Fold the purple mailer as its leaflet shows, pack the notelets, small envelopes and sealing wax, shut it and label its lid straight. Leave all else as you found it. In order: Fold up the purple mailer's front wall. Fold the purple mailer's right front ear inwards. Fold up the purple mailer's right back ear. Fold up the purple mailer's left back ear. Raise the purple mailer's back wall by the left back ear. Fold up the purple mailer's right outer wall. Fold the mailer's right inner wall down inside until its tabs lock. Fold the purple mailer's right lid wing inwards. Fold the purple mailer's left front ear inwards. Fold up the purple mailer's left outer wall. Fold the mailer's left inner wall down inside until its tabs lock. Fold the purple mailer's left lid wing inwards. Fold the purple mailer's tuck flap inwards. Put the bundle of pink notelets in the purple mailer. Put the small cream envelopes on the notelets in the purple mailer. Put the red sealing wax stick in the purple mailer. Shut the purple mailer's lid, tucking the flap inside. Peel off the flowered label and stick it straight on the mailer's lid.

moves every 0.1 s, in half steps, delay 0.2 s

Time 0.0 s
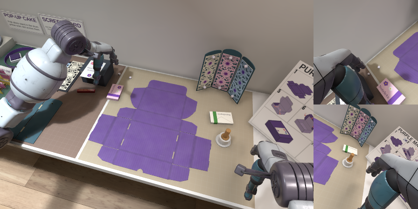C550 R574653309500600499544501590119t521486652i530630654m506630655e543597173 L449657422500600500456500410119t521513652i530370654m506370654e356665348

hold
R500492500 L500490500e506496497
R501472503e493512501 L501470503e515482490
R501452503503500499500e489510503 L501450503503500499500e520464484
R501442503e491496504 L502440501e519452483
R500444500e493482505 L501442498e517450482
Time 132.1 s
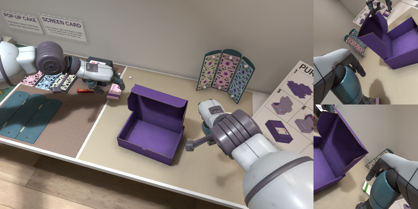C550 R548650348517598513492488599045t521513653i521603655m509554593e575582208 L458660400518595524402519497043t521485653i522399655m509446593e320598343

R549532589493508496500 L504534565499530523500
R551538586493508496500 L504526555499526520500e582490520
R553544580494508498500 L503522541500518516500e565488515
R559550569494508498500 L501510521501510508500
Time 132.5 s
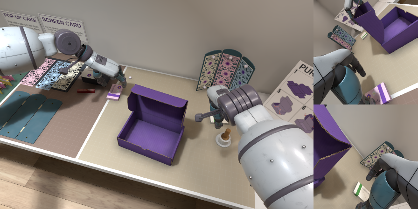C550 R558656366519598506498495600045t521513653i521603655m509554593e571593226 L458667414508598520402504519043t521485653i522399655m509446593e337596348

R560552559495506496500
R551546545495506496500e478518555
R537534530
R521520515498502496500 L500502500
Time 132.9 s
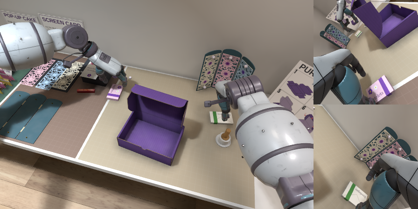C550 R571666379519598500503499600045t521513653i521603655m509554593e565599241 L457668417505598520403500523043t521485653i522399655m509446593e342595349

hold
hold
hold
R500502500 L500500500
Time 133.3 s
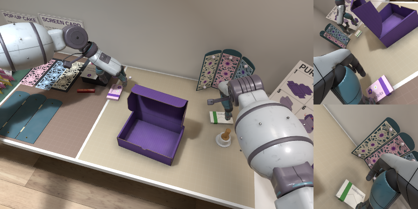C550 R573669381521598499503500600045t521513653i521603655m509554593e564599243 L458668417505598520403500523043t521485653i522399655m509446593e342595349

hold
L500500500
L498500496
hold
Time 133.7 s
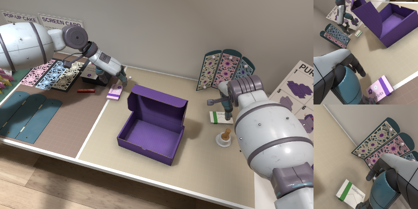C550 R574669381521598499504500600045t521513653i521603655m509554593e564600243 L458668417505598520403500523043t521485653i522399655m509446593e342595349

hold
L500500500
hold
L500510500500498500500
L499530502500496500500
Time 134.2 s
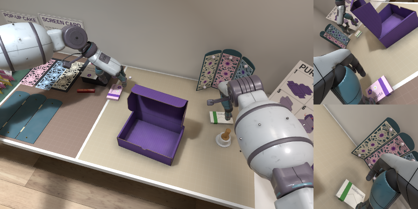C550 R573669381521598499504500600045t521513653i521603655m509554593e564600243 L457668416505598520403500523043t521485653i522399655m509446593e341595349

L496548502500496500500
L496552502500496500500
L497548500500494500500t500497500i500503500
L500540500501492498500t500494500e502514494
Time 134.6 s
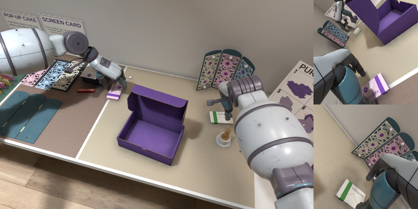C550 R573669381521598499503500600045t521513653i521603655m509554593e564600243 L457676416504598520402500520043t521485653i522399655m509446593e342599347

L500528500501492498500t500497500i500501500
Lt500496500i500502500
L498510499500502500500t500493500i500506500
Lt500490500i500509500
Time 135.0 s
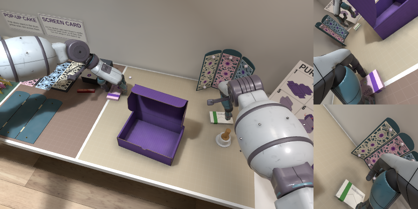C550 R573669381521598499504500600045t521513653i521603655m509554593e564599243 L457681416504598521401501515038t521482653i522401655m509446593e343601347

L499510502499504502500t501499500i500503500
Lt501495500i500505500m500500499
Lt501491499i501509499m500500496
L498510499500502500500t501487498i501512498
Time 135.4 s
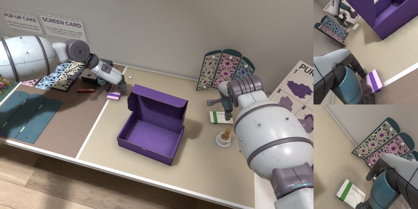C550 R573669380521598499504500600045t521513653i521603655m509554593e564600243 L457681417504598521402500518033t521479653i521406655m509446592e344601347

L497498500500504500500m500500496
L497476500t502488498i502512498m500500496
L499446502m500500496
L500424500t501489499m500500496e483458514
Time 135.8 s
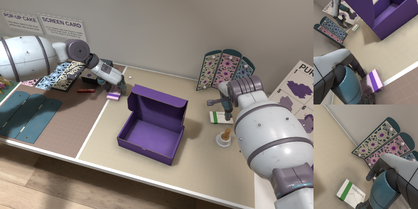C550 R573669381521598499503500600045t521513653i521603655m509554593e564600243 L457679416504598520402500519030t521476653i522407654m509446587e343601347

L500432497
L500464497m500500496
hold
Lm500500496
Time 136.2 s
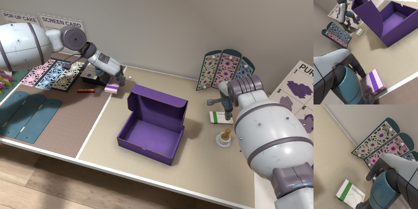C550 R573669380521598499504500600045t521513653i521603655m509554593e564599243 L456666416504598521402500519030t521477653i522407654m509445583e339594349

hold
L499498486m500499498
L497496453500502500500
L495492421500504500500
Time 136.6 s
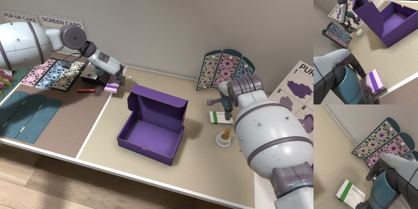C550 R574669381521598499504500600045t521513653i521603655m509554593e564600243 L457667416504598520402500519030t521477653i522407654m509445579e339594349

L494490400500506500500e444492490
L495488392500508500500e445488491
L498486389499508502500e452490492
L502486388497506500500e461496491
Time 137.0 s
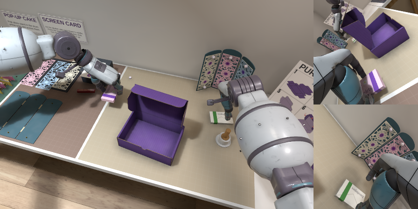C550 R573669381521598499503500600045t521513653i521603655m509554593e564599243 L456665396505598521403500523030t521477653i522407654m509445579e328593347

L510482390497506500500e472494493
L520482390498508499500e487496497
L531484393498508499500e504500501
L547486402497508500500e525504507
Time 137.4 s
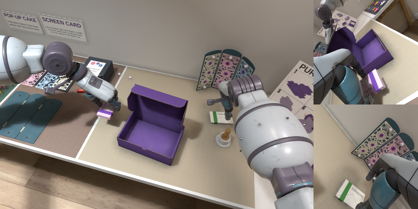C550 R573669381521598499504500600045t521513653i521603655m509554593e564599243 L458661373506598521404500528030t521477653i522407654m509445579e321591346

L567486415499506502500e552506512
L586492433499506502500e575510515
L601494456498508499500e593510516
L607500474498508499500e604510515
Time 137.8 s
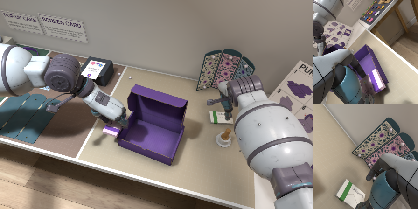C550 R573669381521598499504500600045t521513653i521603655m509554593e564599243 L471659354507598520405500532030t521477653i522407654m509445579e331593348

L611504488500506500500e610510510
L601518500500506500500e602514501
L578550512e580526491
L548578521501502498500e552538483
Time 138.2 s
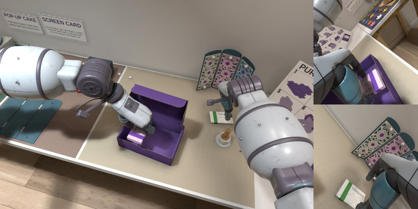C550 R574669381521598499504500600045t521513653i521603655m509554593e564600243 L493660351507598519407500537030t521477653i522407654m509445579e354595350

L522588521e530544483
L506578515e513538485
L498556509
L499530504t500493499i500506499
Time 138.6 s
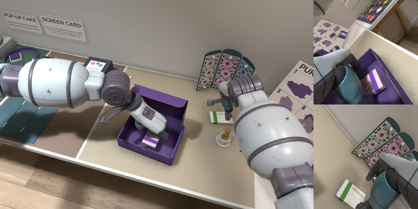C550 R573669381521598499503500600045t521513653i521603655m509554593e564600243 L500677354507598518408500538030t521477653i522407654m509445579e363603347

Lt500499500i500501500
L498502499t500501500i500499500
hold
Lt500501500i500499500
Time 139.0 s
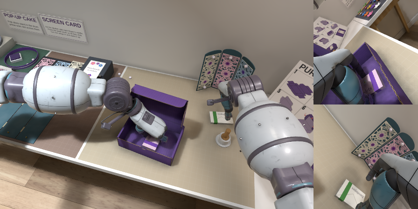C550 R573669381521598499504500600045t521513653i521603655m509554593e564600243 L500680355508598519408500538032t521478653i522406654m509445579e363605346

Lt500501500i500499500
Lt500504500i500497500
Lt500503500
Lt500503500m500501503
R498510499 L500488500m500500507
